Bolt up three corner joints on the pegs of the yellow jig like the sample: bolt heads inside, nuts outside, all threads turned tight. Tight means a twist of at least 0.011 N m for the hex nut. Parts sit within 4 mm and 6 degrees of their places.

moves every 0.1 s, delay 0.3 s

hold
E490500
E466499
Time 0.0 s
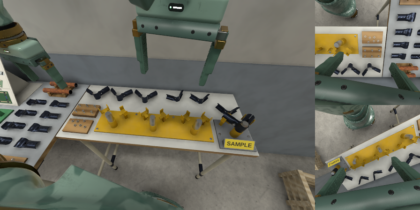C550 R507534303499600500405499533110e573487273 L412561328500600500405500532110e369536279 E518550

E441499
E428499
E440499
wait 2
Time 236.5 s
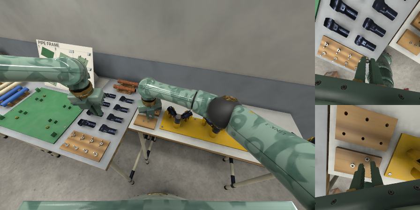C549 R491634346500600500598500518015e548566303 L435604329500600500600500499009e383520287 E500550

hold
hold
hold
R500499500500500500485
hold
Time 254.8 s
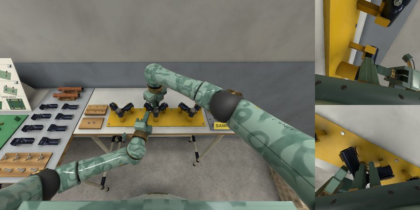C549 R499624356501600501577499564009e549561305 L487625347519508598490401510000e414602263 E500550

L505508496
L501511500
L497507503
L495498505
R496500497 L496491505
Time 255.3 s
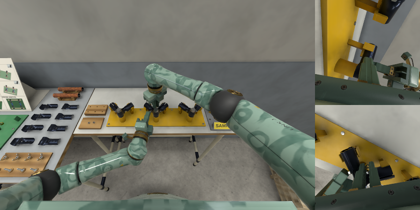C549 R499624357501600501577498564009e549562305 L489625346518508598490401510000e414603262 E500550

L500487501
L504491497
R496499496 L507500494
L505507495
L501511500
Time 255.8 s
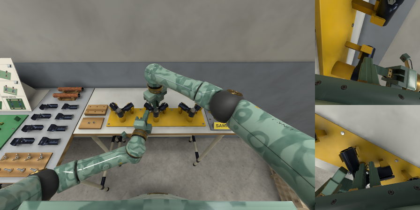C549 R499624356501600501577499564009e549562305 L487623347518508598490401510000e413602263 E500550

L497507503
L495498506
L496490505
L500486501
L504491497
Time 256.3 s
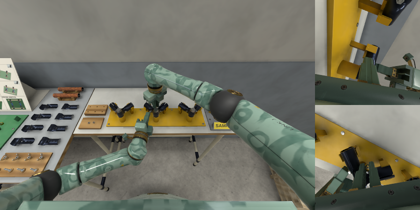C549 R499624356501600501577499564009e549562305 L488626347519508598490401510000e415603262 E500550

L506500494
L505507496
L501511500
L497507503
L495498506
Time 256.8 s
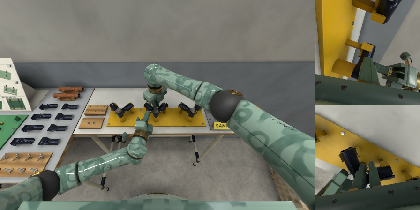C549 R499624356501600501577498564009e549562305 L489624346518508598490401510000e414603262 E500550

L496490505
L500486501
L504491497
L506500494
L505507495
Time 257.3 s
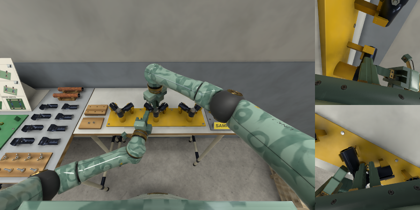C549 R499624356501600501577498564009e549562305 L487624348519508598490401510000e414603262 E500550

L502511499
L498507504
L494498506
L495489505
L500486501
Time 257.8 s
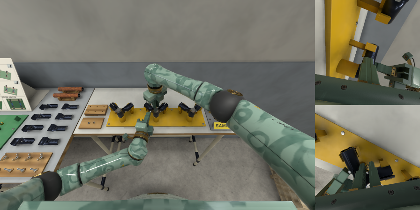C549 R499624357501600501577498564009e549562305 L489626347519508598490401510000e415603261 E500550

L505491496
L507500494
L505507496
L501511499
L498507503
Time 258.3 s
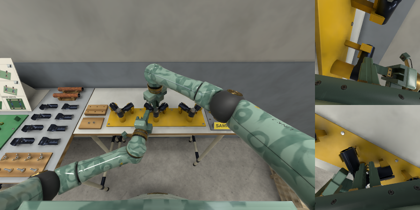C549 R499624356501600501577498564009e549562305 L488623347518508598490401510000e414603261 E500550

L495498506
L496490504
L500486501
L504491497
L506500495
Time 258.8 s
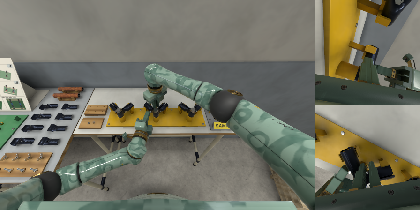C549 R499624356501600501577499564009e549562305 L488625348519508598490401510000e415603261 E500550

L505507496
L501511499
L497507503
L495498506
L495491505
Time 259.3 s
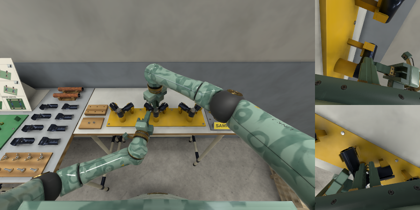C549 R499624357501600501577498564009e549562305 L489625347518508598490401510000e415604261 E500550

L499486502
L503491497
L506499494
L506508495
L502512498
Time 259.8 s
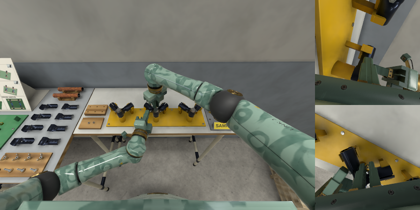C549 R499624356501600501577499564009e549562305 L488623348519508598490401510000e414603261 E500550

L498507503
L495497506
L495492505
L497490503
L502493499
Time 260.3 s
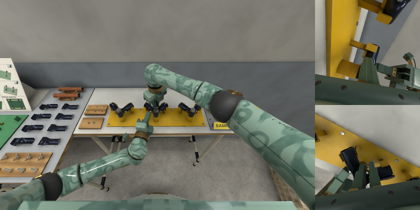C549 R498624357501600501577498564009e549562305 L489626347519508598490401510000e416604260 E500550

hold
L502497498
hold
hold
hold
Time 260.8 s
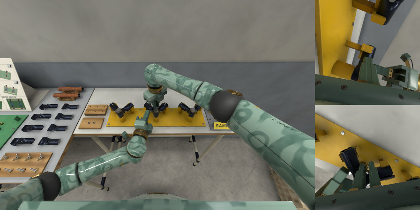C549 R499624356501600501577499564009e549562305 L488623348518508598490401510000e415603261 E500550

hold
L499500496
L499501493500501500518
L499502494
L500502497
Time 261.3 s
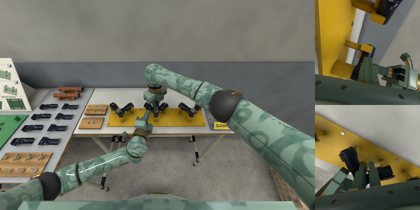C549 R499624356501600501577499564009e549562305 L488623348518508598490401510000e415603261 E500550

L501501498
hold
hold
hold
L500500504
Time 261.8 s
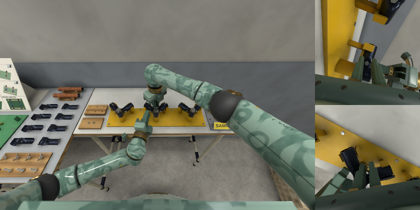C549 R498624356501600501577499564009e549562305 L488624346519508598490401510018e414604259 E500550

L500501507500499500500
L502502503
L503504497
L503504495
R495499496 L503504496
L502507497
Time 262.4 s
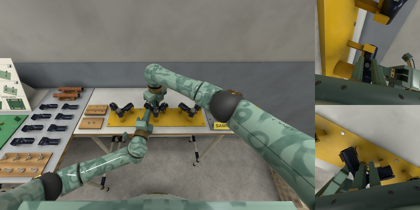C549 R498624356501600501577499564009e549562305 L489625348518508598490401510018e416604260 E500550

R496499496 L501509497
L499507494
L497499495
R496499497 L496490497
L495486502
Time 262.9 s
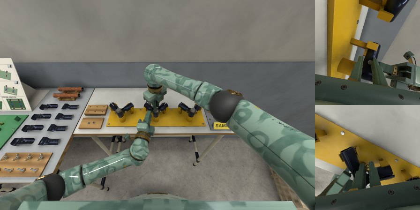C549 R499624357501600501577498564009e549562305 L490627346518507598490401509018e418605260 E500550

L496491507
R495499496 L498499508
L501503504
R496499497 L503504498
L503504495
